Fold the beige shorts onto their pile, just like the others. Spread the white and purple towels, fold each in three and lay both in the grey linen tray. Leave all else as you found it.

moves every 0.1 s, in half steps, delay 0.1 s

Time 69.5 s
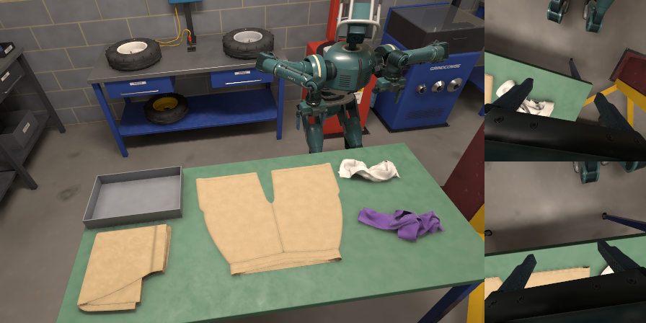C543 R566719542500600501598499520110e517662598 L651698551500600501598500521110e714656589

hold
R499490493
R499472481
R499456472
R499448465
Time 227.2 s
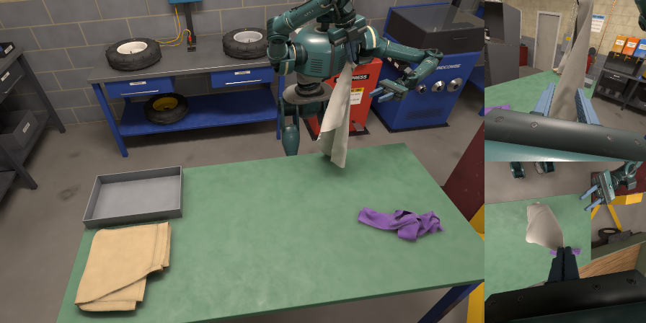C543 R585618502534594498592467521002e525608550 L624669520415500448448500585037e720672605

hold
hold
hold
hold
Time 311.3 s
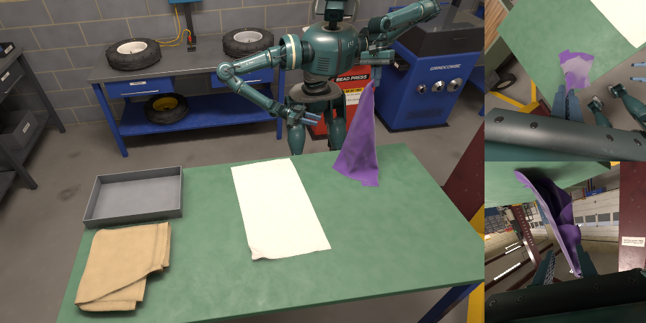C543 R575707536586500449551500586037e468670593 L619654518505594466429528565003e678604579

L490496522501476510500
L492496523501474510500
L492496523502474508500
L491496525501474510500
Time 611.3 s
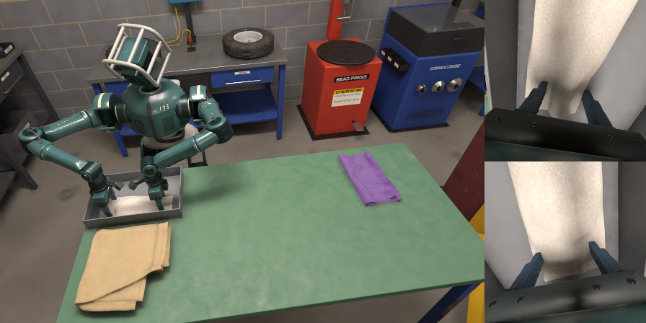C543 R345748455500600502512502401082e279679487 L399748459500600500488500599063e467672481

R496512507500500500504 L499510506504500502504
R497512505 L501510507
R497512505500500500504 L499512506504500500505
R496512507 L501512507
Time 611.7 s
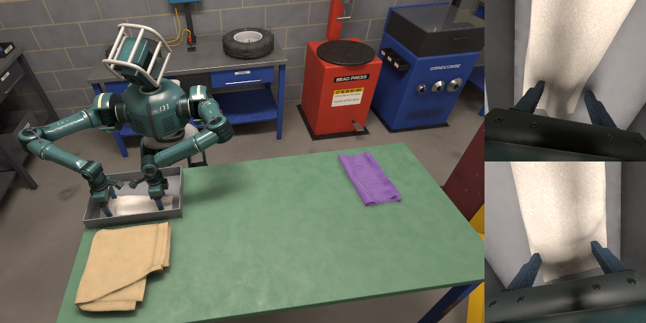C543 R345748456500600501512501401089e278679488 L399748460499600500488500599072e467672482

R496512507502500501505 L501512507504500500504
hold
R499512506500500500504 L499512506504500500504
R498512508 L500512509
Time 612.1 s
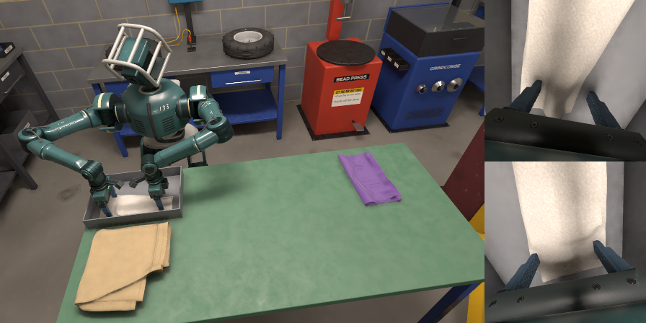C543 R345749457500600502512502401096e278679488 L398749461500600500488500599081e467672482

R497512505501500498504 L501512507504500500505
R497512505 L500512509
R497512505502500501500
hold
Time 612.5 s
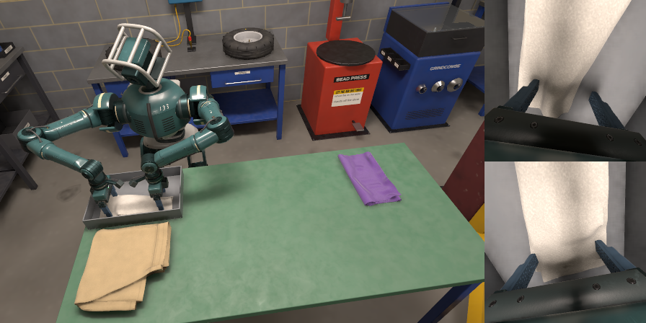C543 R344749457500600501512501401103e277680489 L398749462500600500488500599090e467672482

hold
hold
L499500502502500501500
L501498503504500500497
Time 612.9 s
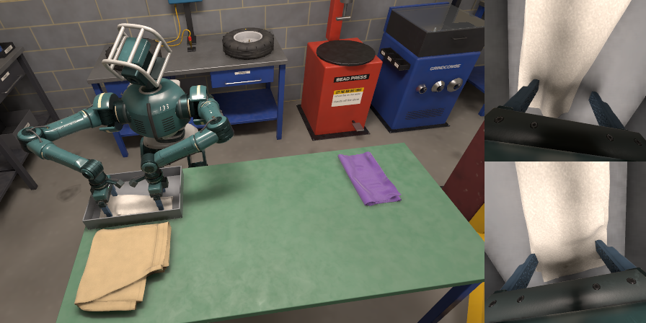C543 R344749458500600501511501401103e278680488 L398748462500600500488500599090e467672482

L499492502
L500486500504498500497
L499482497
L501484494500500500497
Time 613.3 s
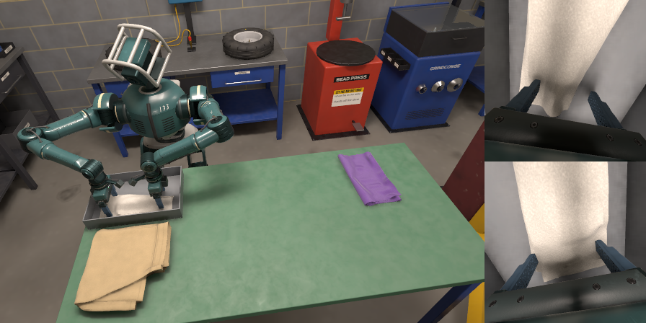C543 R344749458500600501512501401103e278680489 L398747462500600502487498599087e467671482

L501486494
L500488491500500500491
L500490484
L500492479500500500491
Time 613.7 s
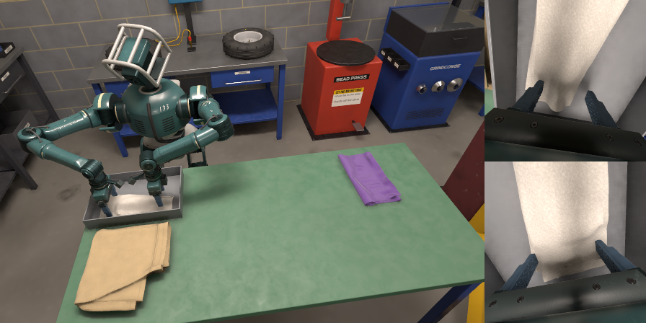C543 R344749458500600501512501401103e278680488 L399743461500600502487498599075e468670482

L501494478
L500498479500500500497
L499502486
L498506492
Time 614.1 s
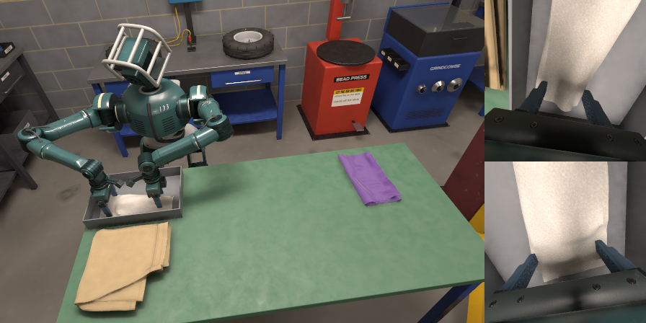C543 R344749458500600501512501401103e278679488 L399742456500600502487498599063e467670482

L499512497
L499516497
L498520499
L498520499
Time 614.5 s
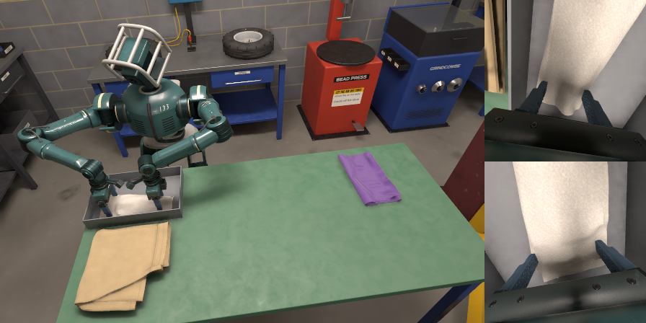C543 R344749458500600501511501401103e278679489 L398744456500600502487498599063e466671482

L500520500
L500518500
L500512500
L499504497500500500497
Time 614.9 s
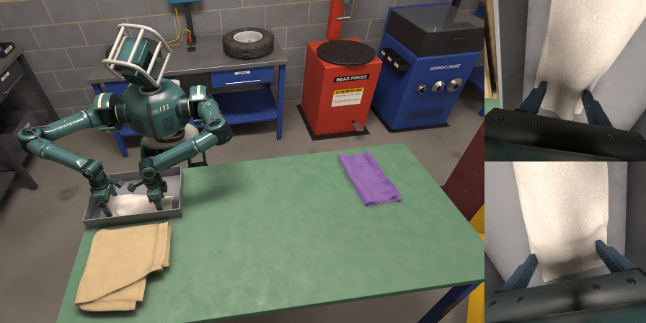C543 R344749458500600501511501401103e278679489 L398748456500600502487498599063e466673481

L499502497500500500496
L500502500500500500508
L500502500
hold
hold
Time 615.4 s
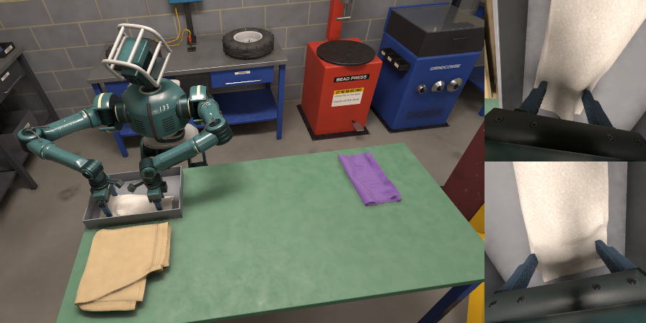C543 R344749458500600501511501401103e278680489 L398748456500600501487499599061e466674481

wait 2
L500504500
L500508500
L500510500
L500510500
L500512500
hold
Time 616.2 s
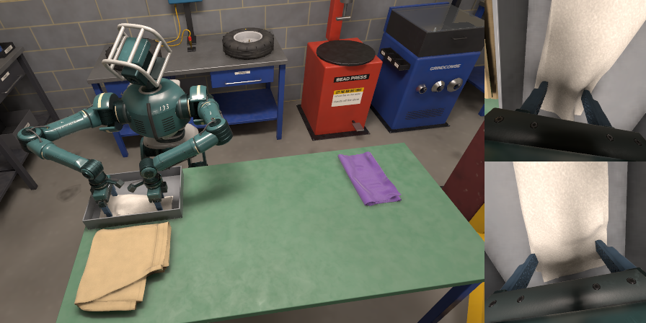C543 R344749458500600501511501401103e278679488 L398749456500600501487499599061e466674481

L500512500
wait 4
L500514500
hold
hold
hold
L500512500500502500500
L500512500498502499500
hold
hold
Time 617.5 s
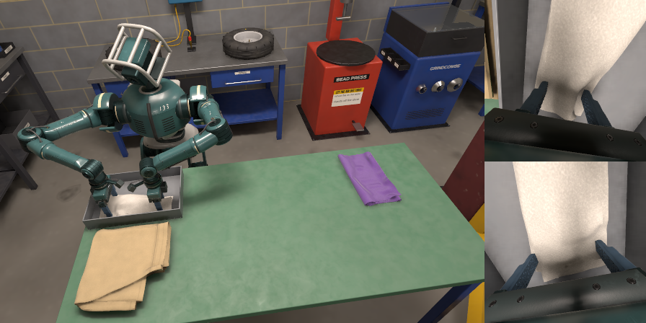C543 R344749458500600501511501401103e278680488 L398749456500600499488501599061e466673481

hold
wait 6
L501514503502500501504
hold
L500512504501500498505
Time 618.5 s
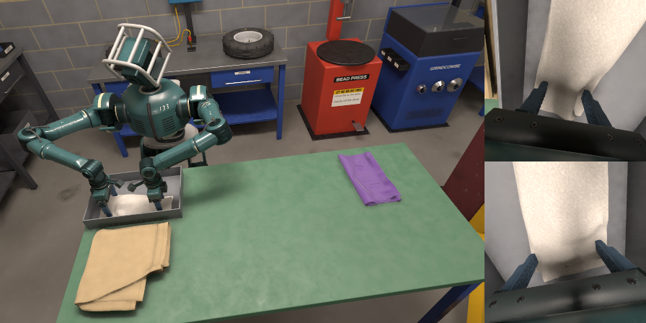C543 R344749458500600501511501401103e278680488 L398749456500600499488501599065e466674481

L501512507
L501512507501500498504
L501514507
L502514505502500501505
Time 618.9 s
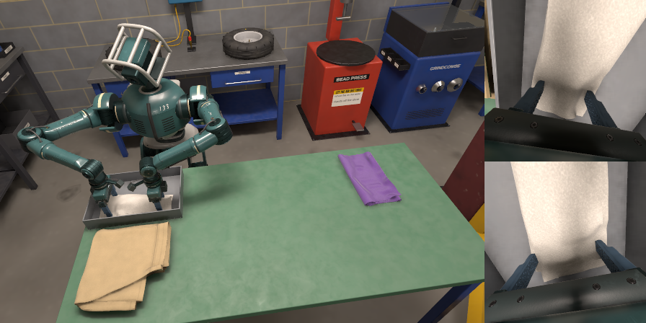C543 R344749458500600501511501401103e278680488 L398749457500600499488501599073e466673481

L501512507
L501512507501500498504
L501512507
hold
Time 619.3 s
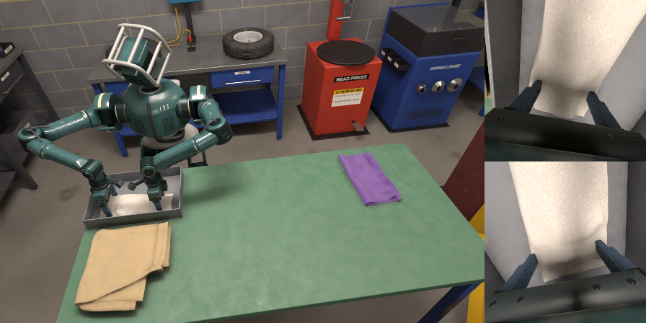C543 R344749458500600501511501401103e278680489 L398749458500600499487501599081e466673481

hold
hold
L500512504502500501505
L501514507
L502514505500500500505
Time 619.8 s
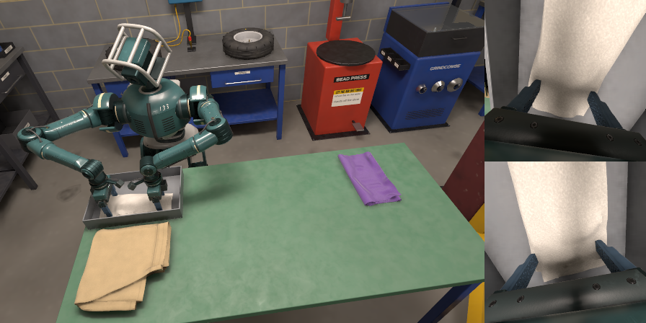C543 R344749458500600501511501401103e278680489 L398749458500600499487501599086e466673481

L501512507
L501512507503500499505
L501512507
L499512506501500498505
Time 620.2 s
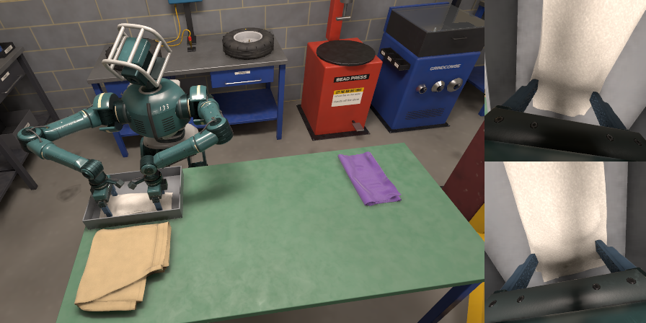C543 R344749458500600501511501401103e278680489 L398749459500600499487501599094e466673481

L501512507
hold
L500512504
hold
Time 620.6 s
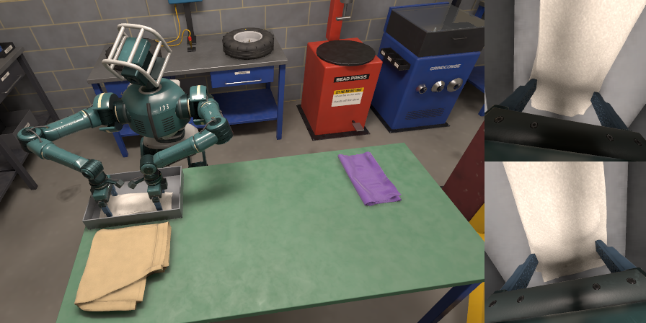C543 R344749458500600501511501401103e278680489 L398749460500600499487501599098e466673481

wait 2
R499506502500500500497 L501506503500502500497
R500500500 L501500503
R498492499 L501494498500500500497
R499486497500498500497 L501486498
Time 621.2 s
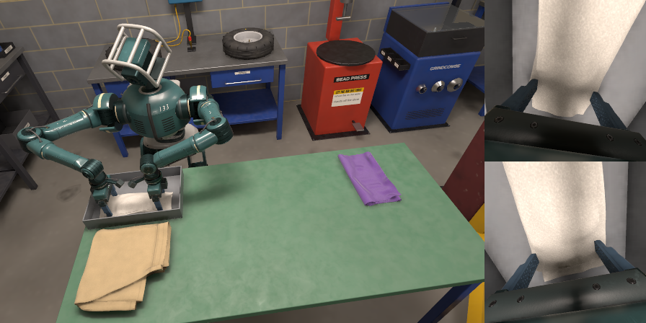C543 R344748458500600501511501401100e277679489 L398748460500600499488501599092e466673481

R501484498 L501482498500500500497
R501486498498500499495 L501484498500500500492
R500488496 L500488496
R501490494500500500484 L501490494500500500486
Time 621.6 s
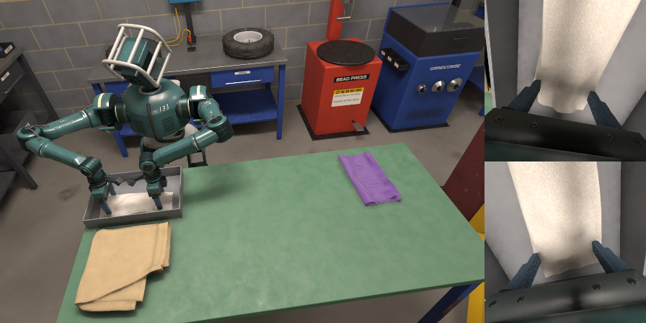C543 R344745457500600500512500401092e277678489 L398745460500600499488501599084e467671482

R503492486 L501494489
R504496480500500500476 L503496486500500500481
R504498477 L503496486
R504498477500500500483 L503498486500500500486
